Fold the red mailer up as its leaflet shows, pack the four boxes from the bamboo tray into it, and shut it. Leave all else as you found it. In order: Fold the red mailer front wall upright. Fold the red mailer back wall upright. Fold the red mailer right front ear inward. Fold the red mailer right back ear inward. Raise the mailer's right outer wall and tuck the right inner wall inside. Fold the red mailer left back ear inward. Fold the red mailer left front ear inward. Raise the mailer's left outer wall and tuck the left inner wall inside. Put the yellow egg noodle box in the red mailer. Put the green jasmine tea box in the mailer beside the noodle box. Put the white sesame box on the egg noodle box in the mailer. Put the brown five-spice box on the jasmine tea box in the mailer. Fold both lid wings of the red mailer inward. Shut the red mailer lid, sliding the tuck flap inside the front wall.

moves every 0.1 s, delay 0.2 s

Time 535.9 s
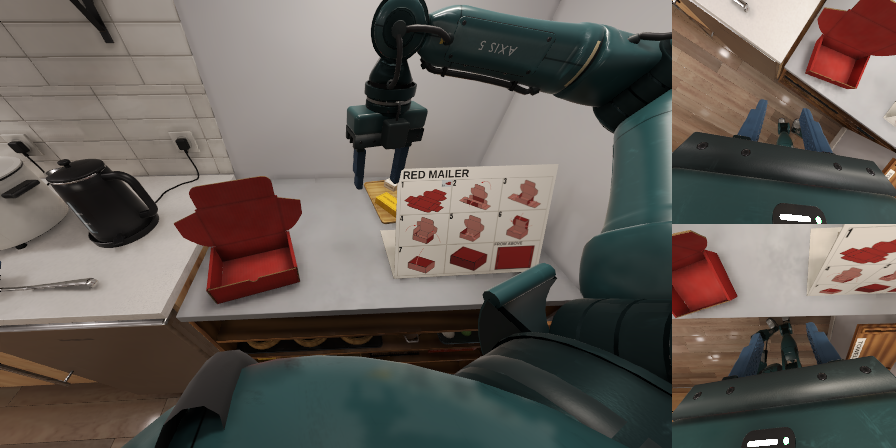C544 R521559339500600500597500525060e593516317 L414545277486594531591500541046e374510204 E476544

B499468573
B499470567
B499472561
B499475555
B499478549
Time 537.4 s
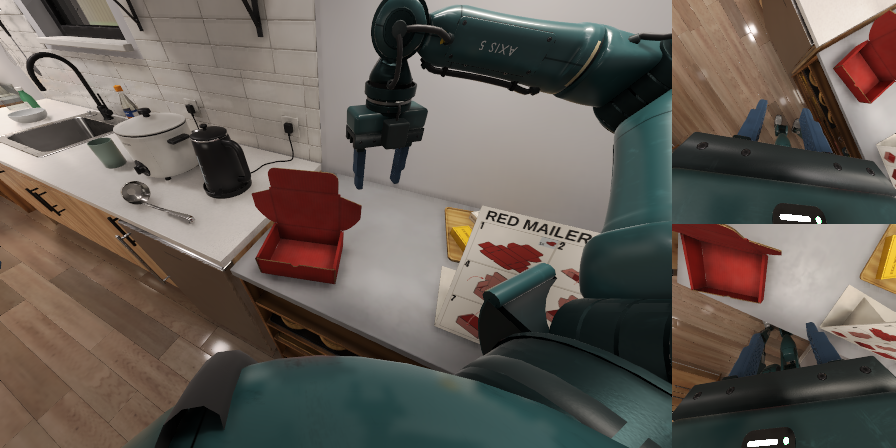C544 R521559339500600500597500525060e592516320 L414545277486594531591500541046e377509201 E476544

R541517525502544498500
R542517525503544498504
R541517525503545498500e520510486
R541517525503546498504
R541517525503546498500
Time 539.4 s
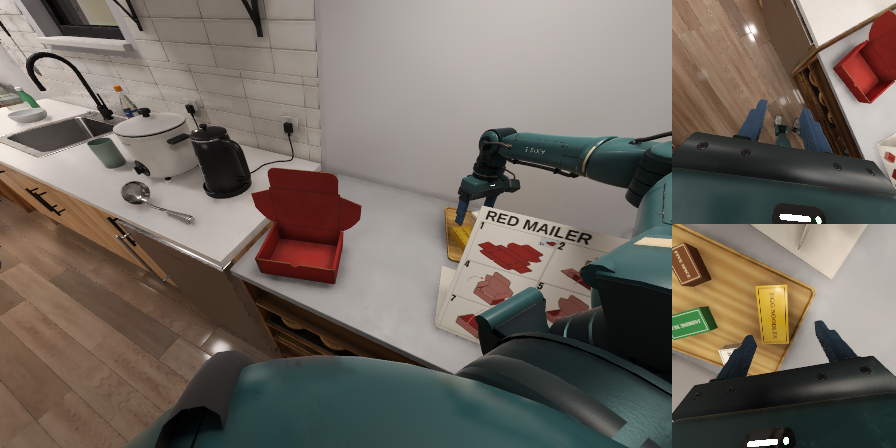C544 R603614370504598481404499474083e610537309 L414545277486594531591500541046e376509201 E476544

hold
R500499500
R501502500
R501514500
R502526500
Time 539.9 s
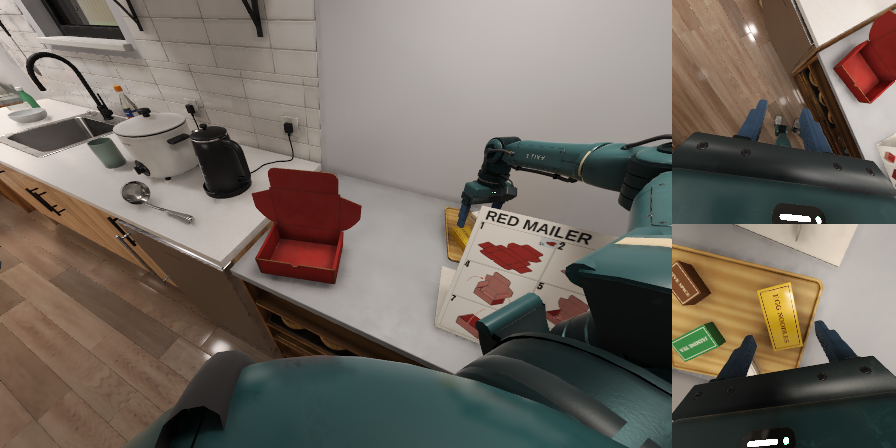C544 R607617371503598481401500486083e609539310 L414545277486594531591500541046e377509201 E476544

R502532500
R501531500500500500500e490507509
R500524499
R500516500
R500509500
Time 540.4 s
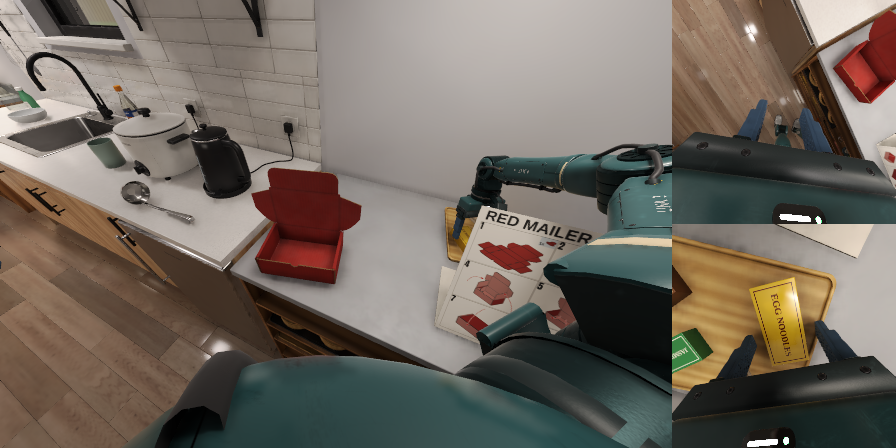C544 R608630370503598481401500485083e606542314 L414545277486594531591500541046e376509201 E476544

hold
hold
R500499500500500500482
hold
hold
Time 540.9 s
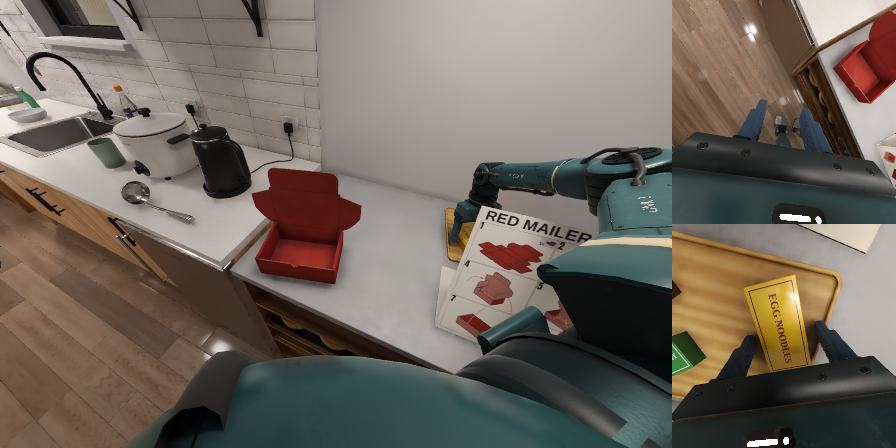C544 R608634370503598481401500485083e604544315 L414545277486594531591500541046e376509201 E476544

hold
hold
hold
R500500500500500500497
hold
R500500500500500500497
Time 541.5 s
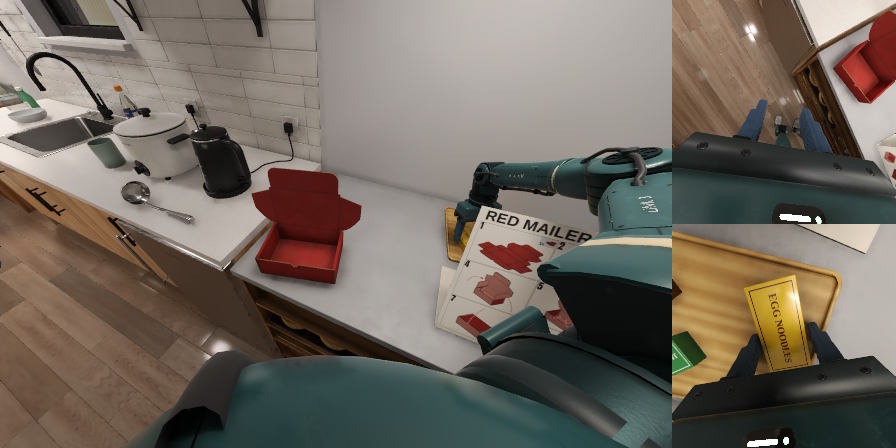C544 R608633370503598481401500486063e604544315 L414545277486594531591500541046e376509201 E476544

hold
R500500500500500500497
hold
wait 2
R500493500
R500481500
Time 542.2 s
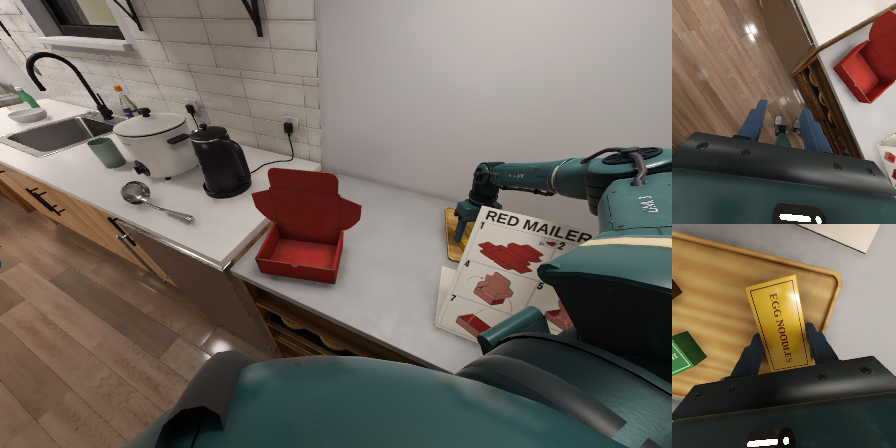C544 R608633370503598481401500486057e604544315 L414545277486594531591500541046e376509201 E476544

R500472500
R500469501
R500477500
R500489500
hold
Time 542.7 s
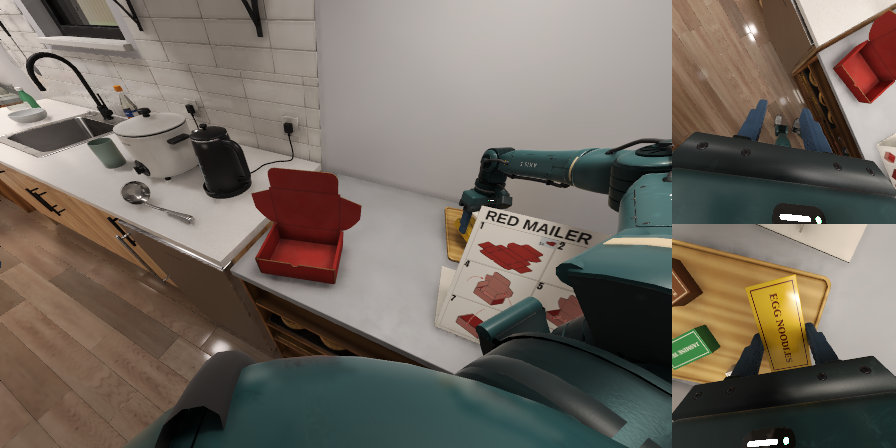C544 R607622371503598481401500486057e607540312 L414545277486594531591500541046e376509201 E476544

hold
hold
hold
R482496498500483500500
R464492495500464500500
R453490494500454500500
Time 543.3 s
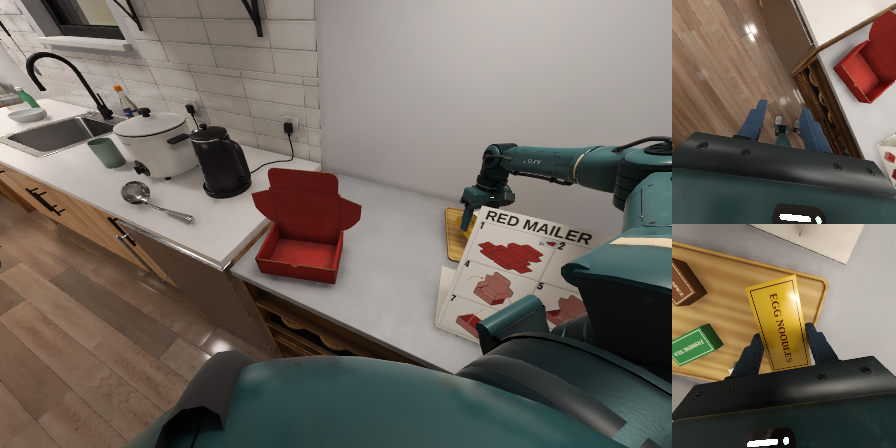C544 R607621370503598481401500484057e608539311 L414545277486594531591500541046e376509201 E476544

R452490493500453500500
R452491493500453500500e496493503
R453491493500453500500e494492506
R453492491500454500500e494494506
R454492488500454500500e493494506
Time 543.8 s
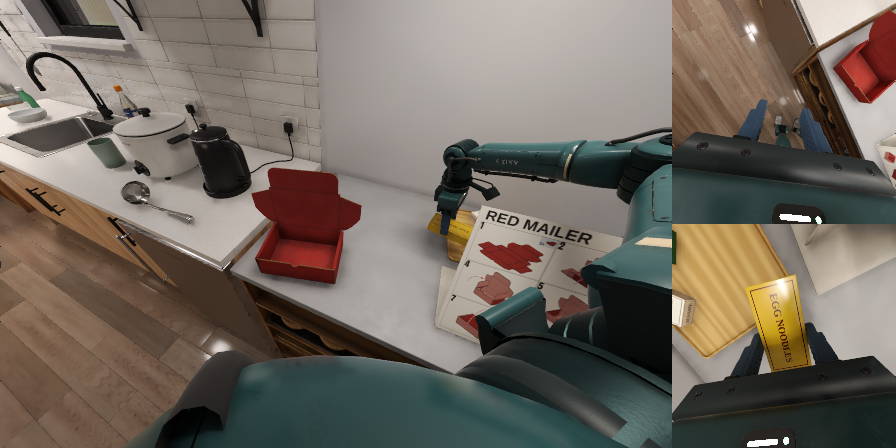C544 R582616367516598490446500416057e608537311 L414545277486594531591500541046e376509201 E476544

R454493485500453501500
R455493483499453500500
R456494480499454500500
R457495478500454500500
R457496475500454501500
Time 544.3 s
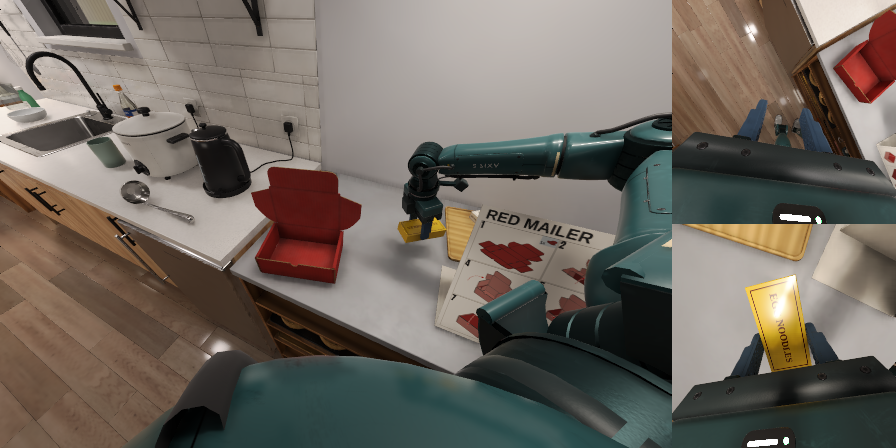C544 R558612360519598506529500404057e605533315 L414545277486594531591500541046e377509201 E476544

R456497473500454500500e489494509
R450497475500456500500e479491516
R442498479499459500500e467491523
R437500489499471500500e455493528
R435502500500483500500e443497529
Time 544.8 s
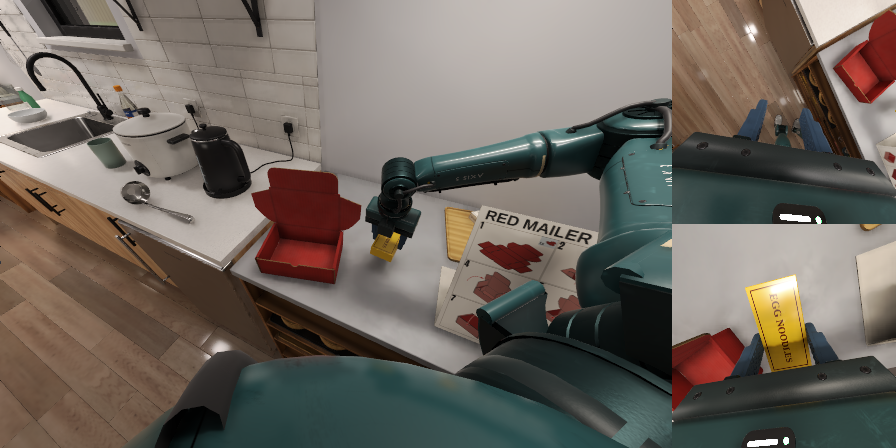C544 R533611347508598518590500457057e598531320 L414545277486594531591500541046e376510201 E476544

R434503507500492501500e439499525
R435504510499497501500e437503520
R436503512500499501500e438504514
R435503512500499501500
R435504512500499500500
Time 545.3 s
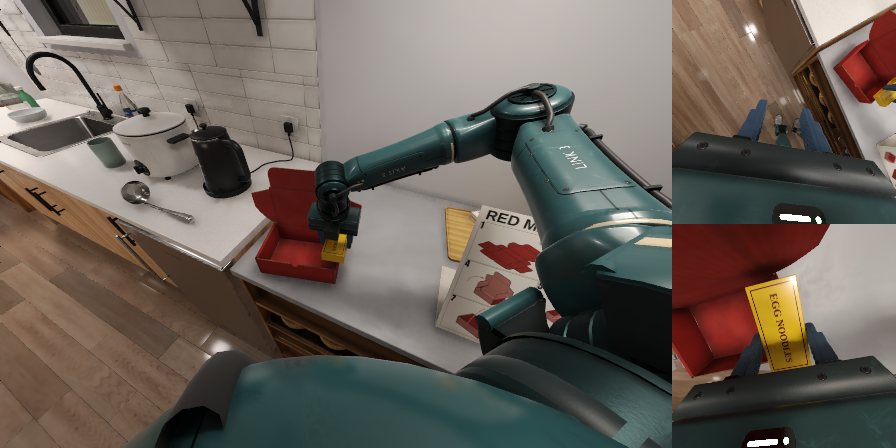C544 R499612349504598518598499480057e569530333 L414545277486594531591500541046e377510201 E476544

R438505513500499500500
R453519511
R470533508501499501500
R487540506
R497538506
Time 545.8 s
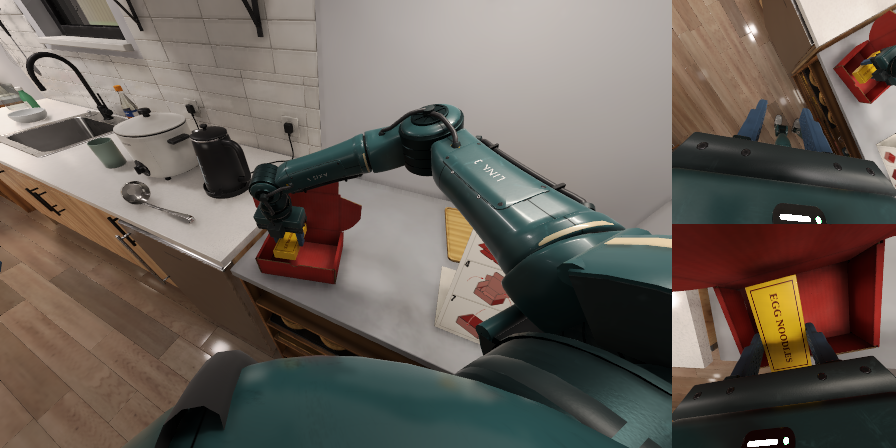C544 R468621354504598518599499483057e535539333 L414546277486594531591500541046e377509201 E476544

R503529507
R503519507
R502509505
hold
hold
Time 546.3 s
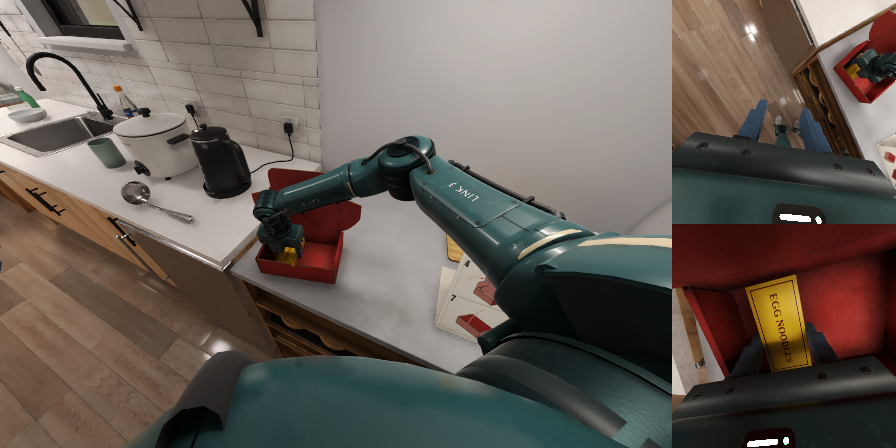C544 R467634357503598519599500483057e531547332 L414545277486594531591500541046e376509201 E476544

hold
R500500500500501500510
R500500500
R500500500500500500500
hold
R500489500
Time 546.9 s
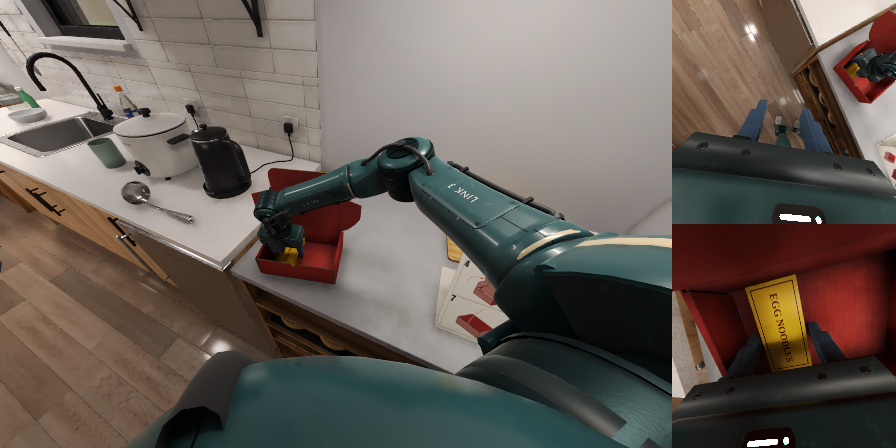C544 R467634357503598519598500482067e531548332 L414546277486594531591500541046e376509201 E476544

R500470500
R507457498500502500500
R519455494501505499500
R536466490502510498503
R552482485502515497500e539477504
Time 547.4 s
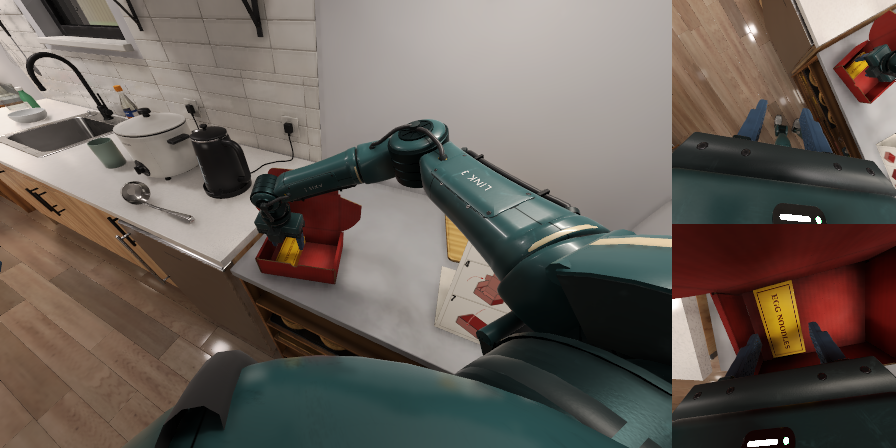C544 R470621357504598519598500481067e535541333 L414546277486594531591500541046e377509201 E476544

R563495482502518496500
R567498481503518496500
R567499482503519496500
R567499483503519496500
R567499488502518496500
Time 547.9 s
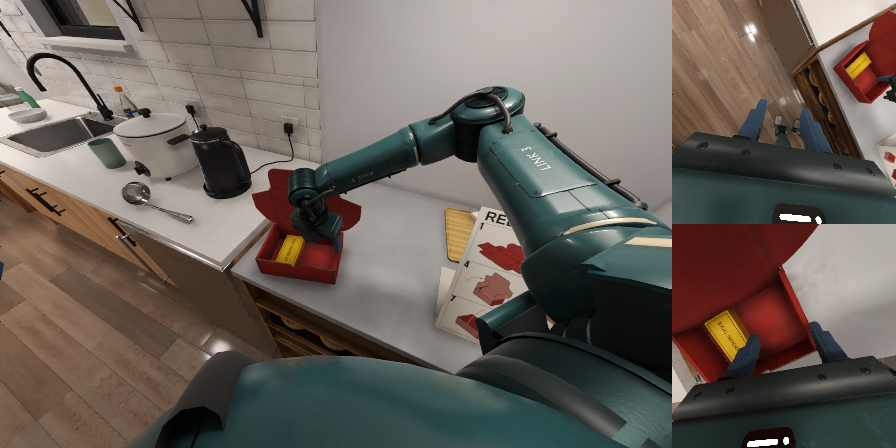C544 R498614348514597522589497455070e556531335 L414546277486594531591500541046e376510201 E476544

R568500497502517496503
R567501508501516496500e550499481
R564502518501515496500e547507479
R562501525501513496500e545512477
R563502529501512496500e539509477
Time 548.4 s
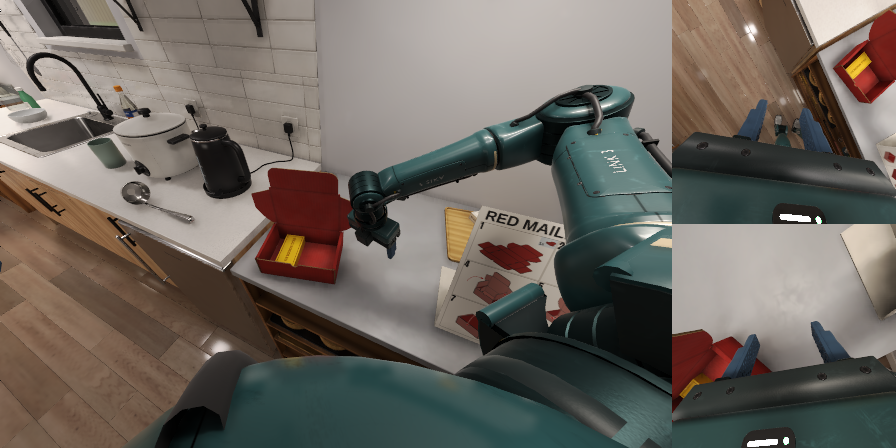C544 R533613347526595519571495430073e583529328 L414545277486594531591500541046e376509201 E476544

R562502530500512497500e532507478
R561502530501512497500e526510480
R561502530501512496503e522510482
R561501530501512496500e515507487
R560501529501512497500e510503490
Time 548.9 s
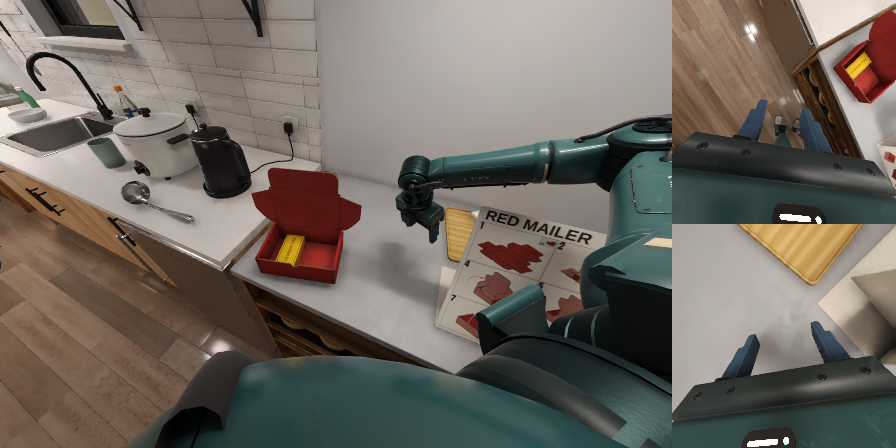C544 R566614362535593513553492415073e603534317 L414545277486594531591500541046e376509201 E476544

R561502526501511497500e508502492
R563502523501509497500e507503493
R565501518501508498500e508503492
R566502512501506499500e509503490
R566502507501503499500
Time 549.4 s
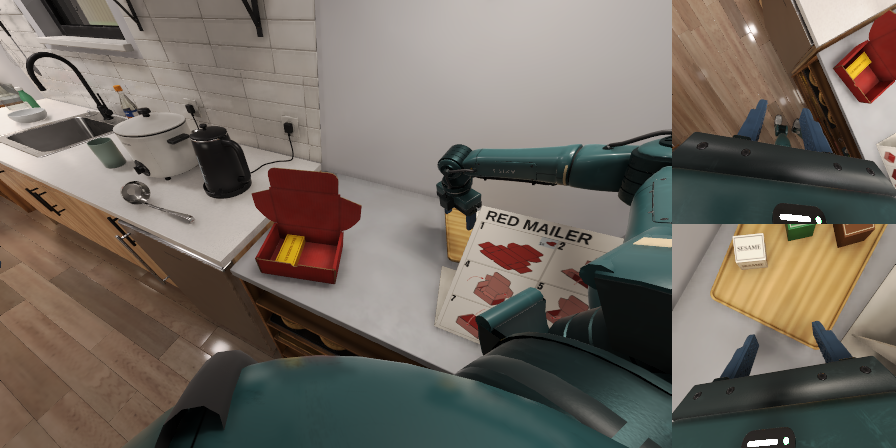C544 R599615375542591506535490407076e608537311 L414545277486594531591500541046e377509201 E476544

R567501502501501499500
R567501498
R562502497
R553502497500500500500
R537501498
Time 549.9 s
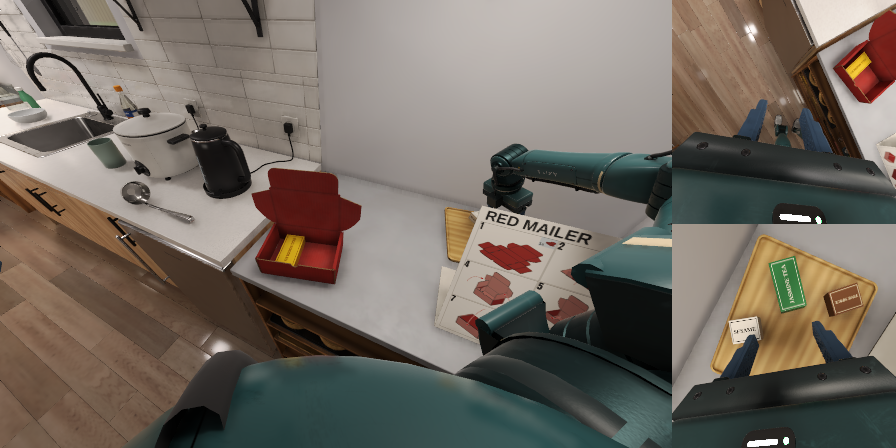C544 R634616376543590505530491405076e614539305 L414546277486594531591500541046e376510201 E476544

R517500499
hold
hold
hold
hold
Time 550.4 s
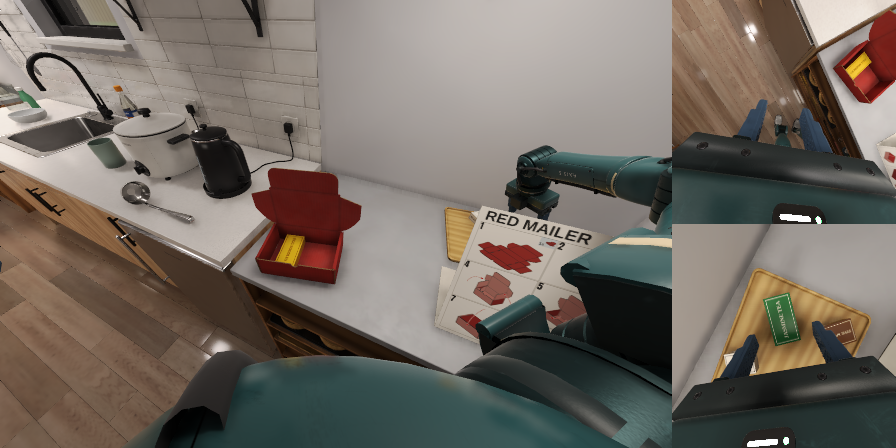C544 R647616376543590505530490405076e615540304 L414546277486594531591500541046e377510201 E476544

hold
R499500500
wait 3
R500514499
R500528499
R500534499
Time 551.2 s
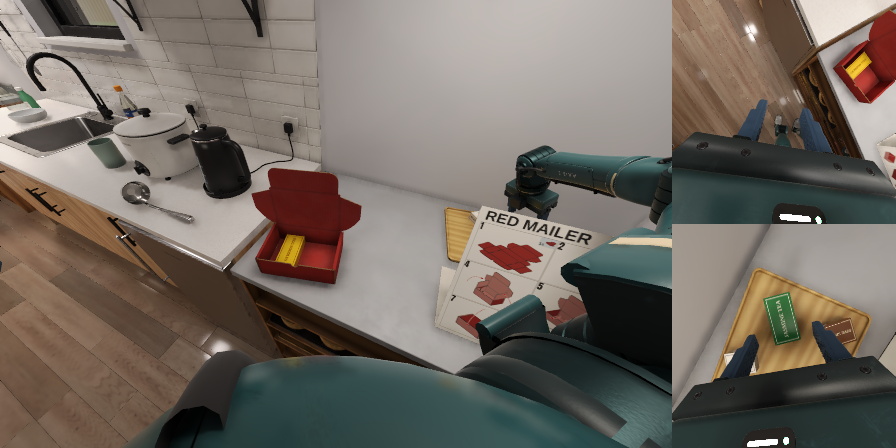C544 R647616376543590505530490405076e615540304 L414546277486594531591500541046e376509201 E476544

R499531499
R499524499
R500517500
R500509500
hold
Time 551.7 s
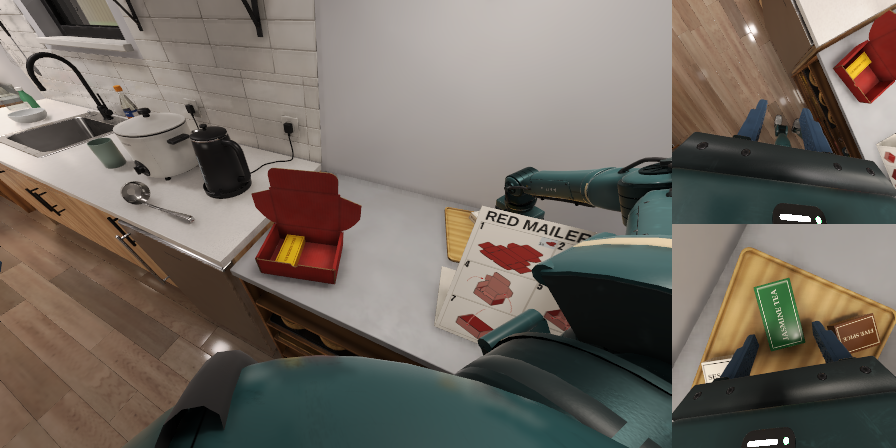C544 R647631375543590505530490405076e610544309 L414545277486594531591500541046e376509201 E476544

hold
R500499499500500500482
R500500500
hold
R500500500
